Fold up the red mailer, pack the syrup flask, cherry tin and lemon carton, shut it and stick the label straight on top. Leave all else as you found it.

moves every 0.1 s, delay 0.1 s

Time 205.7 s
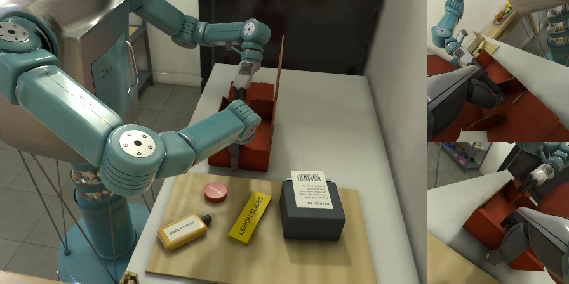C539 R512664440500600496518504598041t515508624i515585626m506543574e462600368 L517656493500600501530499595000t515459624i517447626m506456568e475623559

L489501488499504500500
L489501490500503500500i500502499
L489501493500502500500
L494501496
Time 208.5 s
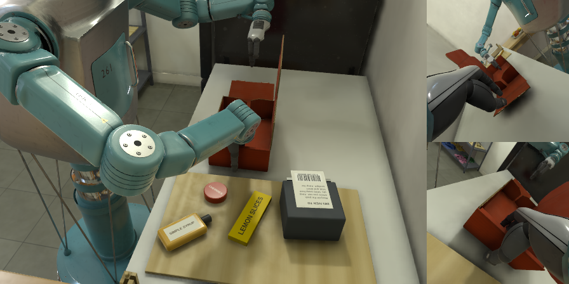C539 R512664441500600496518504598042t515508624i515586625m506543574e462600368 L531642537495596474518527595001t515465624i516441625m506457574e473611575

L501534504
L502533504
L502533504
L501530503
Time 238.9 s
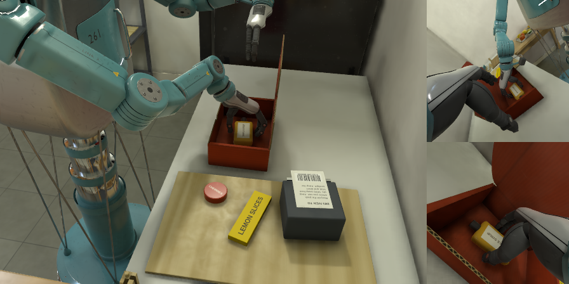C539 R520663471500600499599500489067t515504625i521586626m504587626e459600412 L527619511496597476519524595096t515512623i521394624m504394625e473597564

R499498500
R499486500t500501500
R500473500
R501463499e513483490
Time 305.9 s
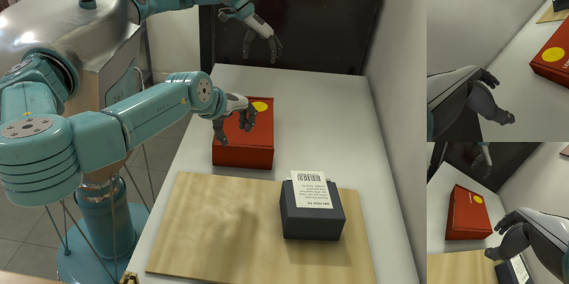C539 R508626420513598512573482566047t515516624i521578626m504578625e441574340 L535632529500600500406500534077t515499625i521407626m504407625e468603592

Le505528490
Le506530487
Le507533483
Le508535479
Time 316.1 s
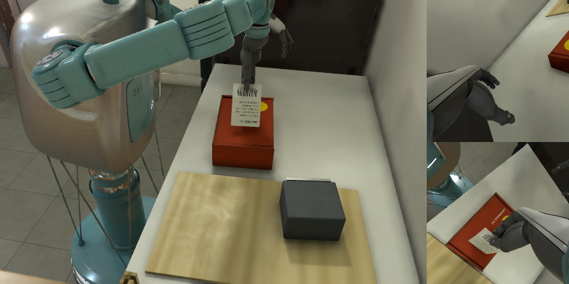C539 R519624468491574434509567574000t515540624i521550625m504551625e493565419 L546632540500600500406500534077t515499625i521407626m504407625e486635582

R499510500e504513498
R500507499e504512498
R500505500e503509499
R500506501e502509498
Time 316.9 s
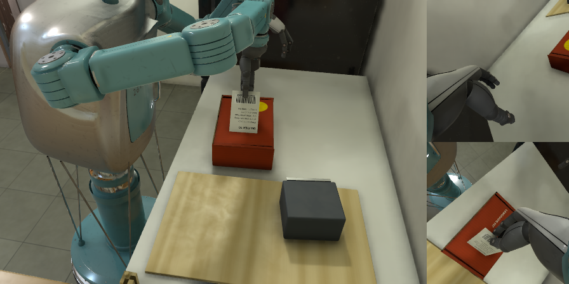C539 R519631470489574433510567573000t515540624i521550625m504551625e495574419 L545632540500600500406500534077t515499625i521407626m504407625e486635582

R501510509e502513511
R501511508499500500500e501512509
R501511507498500500500e501512511
R501512507e501513511
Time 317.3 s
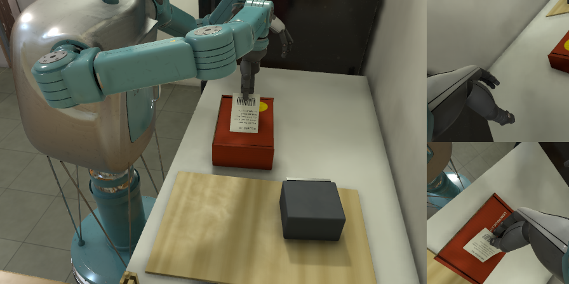C539 R520636474489572432510569571000t515540624i521550625m504551625e496579424 L545632540500600500406500534077t515499625i521407626m504407625e486635582

R501512507499500500500e500511509
R500512505498500500500e500512509
R500512505
R501511504t501511496i499493497m501496498
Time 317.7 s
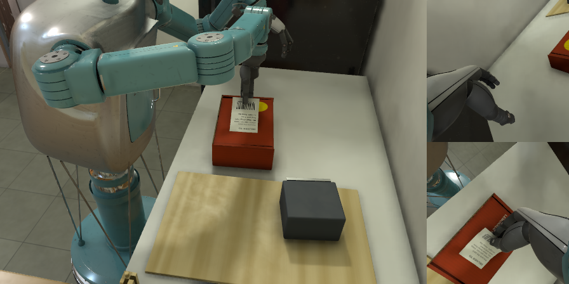C539 R520640476489570430510571570000t515540624i521550625m504551625e496584429 L545632540500600500406500534077t515499625i521407626m504407625e485635582

R501508502503499500500t500504499i500498499m500499499
R500504501506499499500t500499500i500501500m500501500
R500501500508499498500t500499500i500501500m500501500
R500501499509499498500
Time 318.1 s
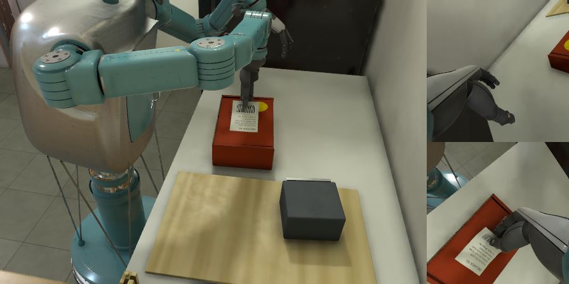C539 R520644477490574433509567573000t515539624i522551625m504552625e496587428 L546632540500600500406500534077t515499625i521407626m504407625e485635582

R500500498513500498500i500501500
R500500498517500498500t500496500i500504500m499504500
R500500497519500497500t500488500i501517501m499514500
R500500498519500497500t500487500i500519500m500515500
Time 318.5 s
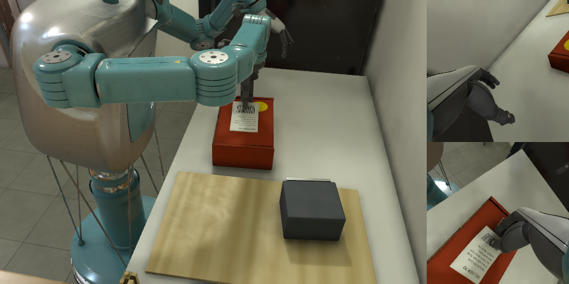C539 R520644477493585447511553584000t515538624i522552625m504554625e497589416 L546632540500600500406500534077t515499625i521407626m504407625e485635582

R499500498519500498500t500493500i499516498m501509500
R499500498519500498500t500500501i499508498m501501500e493513466
R500501498516500498500t500497500i499509498m500503500
R500501499513500499500t500495500i499510499m500506500
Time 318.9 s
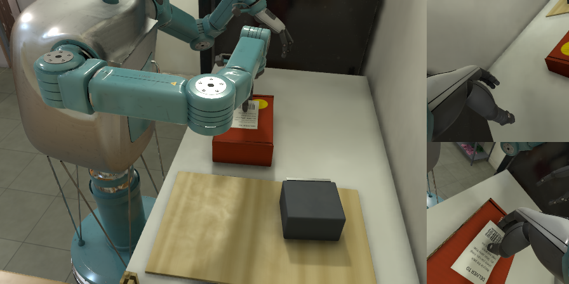C539 R520645477497597476513524596026t515528624i521571624m504566625e495594401 L546632540500600500406500534077t515499625i521407626m504407625e485635582

R500502499512500499500i499509500
R500502499512500499500i500505501m500503500
R500502499511500499500i500501501
R500502499511500499500t500495500i501499501m500504500
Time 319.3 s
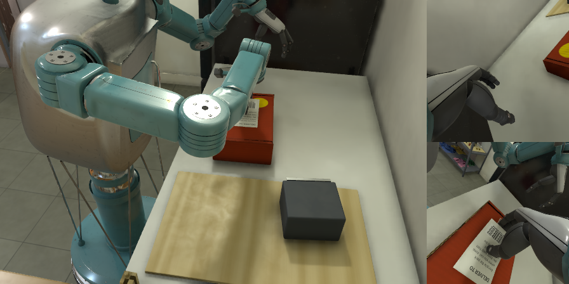C539 R520646478499600494513506599038t515523624i520580624m504572625e491600392 L545632540500600500406500534077t515499625i521407626m504407625e485635582

R500502500508500499500t500489500i501503501m500510500
R500501502505500499500t500488500i501504501m500511500
R501501504504500499500t500492500
R501501504504500500500
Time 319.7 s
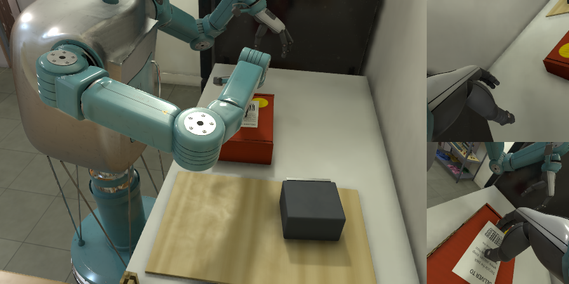C539 R520646479501600505513495599055t515512624i521582625m504582625e489605388 L546632540500600500406500534077t515499625i521407626m504407625e485635582

R501501503503500500500t500498500
R500502503503500500500
Rt500501500
Rt500503500
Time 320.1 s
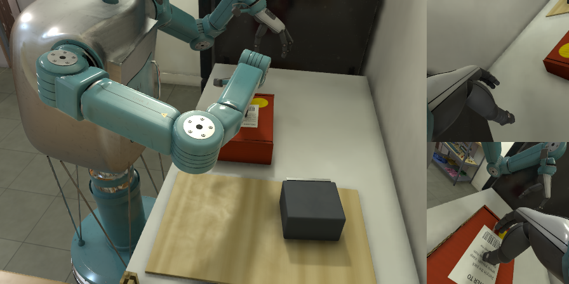C539 R520646480501600509513490599062t515507624i521583625m504584625e488607387 L545632540500600500406500534077t515499625i521407626m504407625e485635582

Rt500504500
Rt500505500
R500501500i500501500
R500495497500500500500
R499489491498500500500t500505501
R497490479495501500500t500501500
R495498470492501501500t500499500
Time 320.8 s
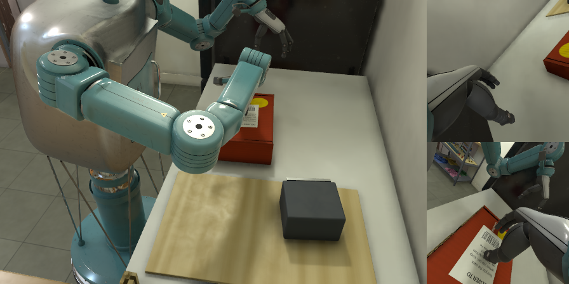C539 R520644479501600509513491599058t515511624i521584625m504584625e488605386 L546632540500600500406500534077t515499625i521407626m504407625e485635582

R496507476493501501500t500498500
R498512488t500498500
R500512496499500501500e499501498
R500509499
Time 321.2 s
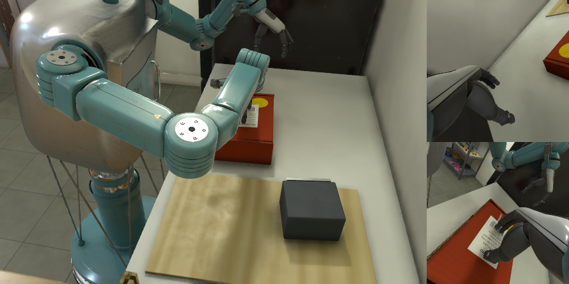C539 R519645469500600500514500599058t515511624i521584625m504584625e486604381 L546632540500600500406500534077t515499625i521407626m504407625e485635582

R500505499
hold
hold
R500494499m500501501
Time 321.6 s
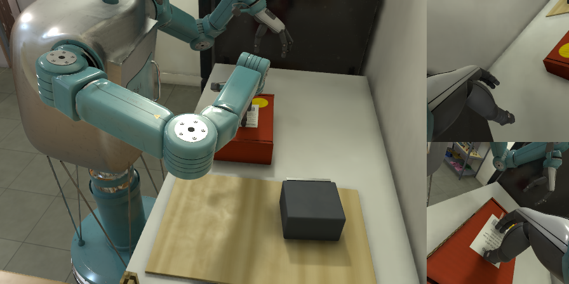C539 R519647468500600500514500599058t515510624i521584625m504583625e486604381 L545632540500600500406500534077t515499625i521407626m504407625e486635582

R500483498
R499472493
R497467486
R497467477m500499500
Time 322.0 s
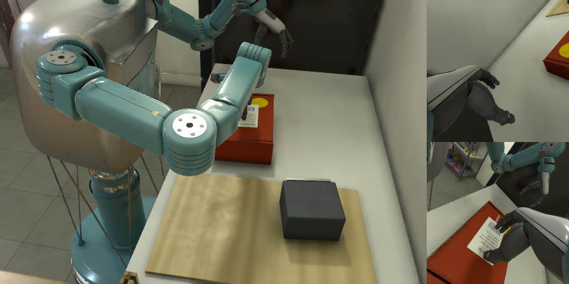C539 R519640467500600500514500599059t515510624i521584625m504585625e486601380 L546632540500600500406500534077t515499625i521407626m504407625e486635582

R496469471
R496475473
R497481480
R499490489
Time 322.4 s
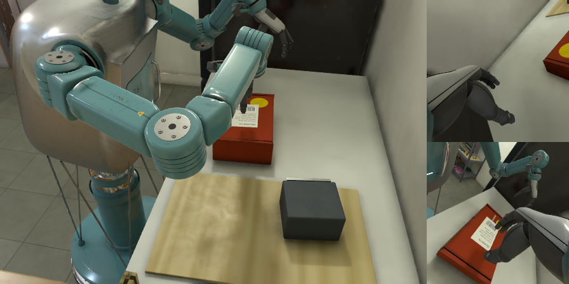C539 R517626455500600500514500599059t515510624i521584625m504584626e481595372 L545632540500600500406500534077t515499625i521407626m504407625e486635582

hold
R500500500
hold
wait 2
R502509512
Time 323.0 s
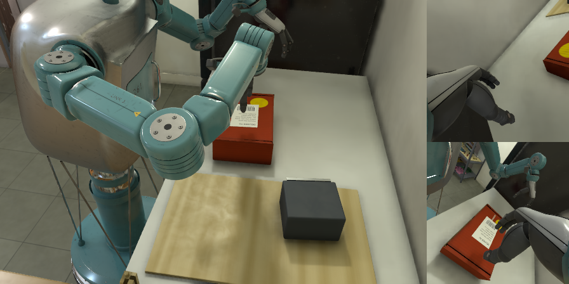C539 R516625453500600499514501599059t515510624i521584625m504584626e480594371 L546632540500600500406500534077t515499625i521407626m504407625e486635582

R504518524e512504516
R505525534
R506528537
R505529535
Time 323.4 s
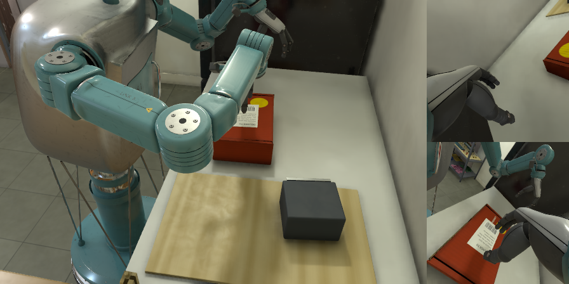C539 R518633464499600499514501599059t515510624i521584625m504584626e484596377 L546632540500600500406500534077t515499625i521407626m504407625e486635582

R504528528
R502525516500501499500
R500521505
R500515500
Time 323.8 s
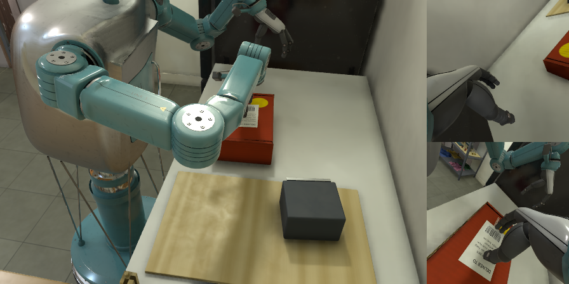C539 R520643474500600499515501599059t515510624i521584625m504584626e489602386 L546632540500600500406500534077t515499625i521407626m504407625e486635582

R500510500500500500500
R500506499
hold
Rm500502501
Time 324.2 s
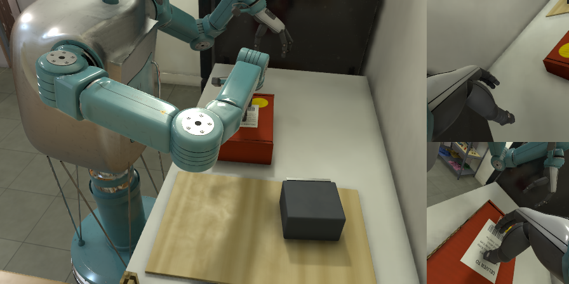C539 R520647474501600500515500599058t515510624i521584625m504583625e488604386 L545632540500600500406500534077t515499625i521407626m504407625e486635582

hold
Rm500502501
hold
R500502499
R500493499m500503501
R500481497t500497500i500502500m500505501e502486499
R499470491t500492500i500508500m500508500e499481493
R497466482t500487500i500513500m500512500e495481486
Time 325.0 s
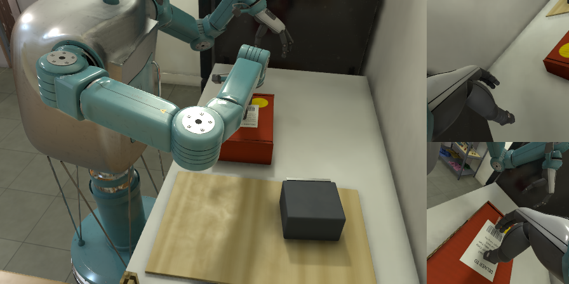C539 R520645474500600499515501599059t515510624i521584625m504585625e489602385 L546632540500600500406500534077t515499625i521407626m504407625e486635582

R496466472t500485500i500511501m500513500
R495468467i500508501
R495473470i500505500
R497480477
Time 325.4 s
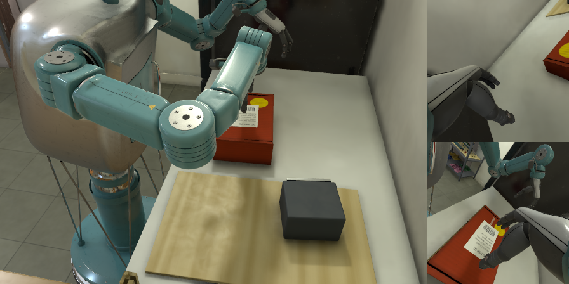C539 R518629463500600499515501599091t515493624i522599626m504600626e485595377 L546632540500600500406500534077t515499625i521407626m504407625e486635582

R499489487
hold
hold
hold
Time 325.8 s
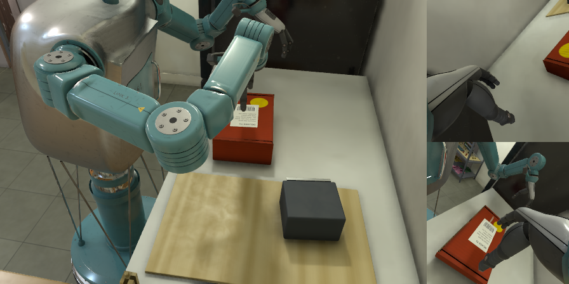C539 R517623457500600499515501599094t515492624i522601626m504601626e482592373 L546632540500600500406500534077t515499625i521407626m504407625e486635582

hold
hold
hold
hold
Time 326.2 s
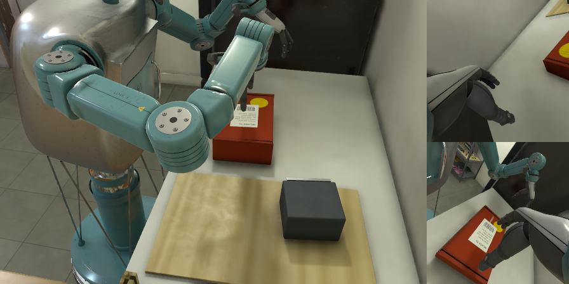C539 R517623457500600499515501599094t515492624i522601625m504601626e482592373 L546632540500600500406500534077t515499625i521407626m504407625e486635582

hold
hold
hold
hold
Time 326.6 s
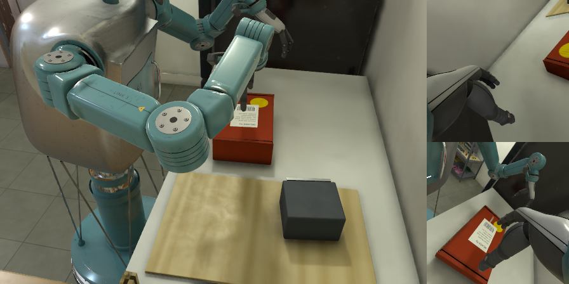C539 R517623457500600499515501599094t515492624i522601625m504601626e482592373 L546632540500600500406500534077t515499625i521407626m504407625e486635582

done
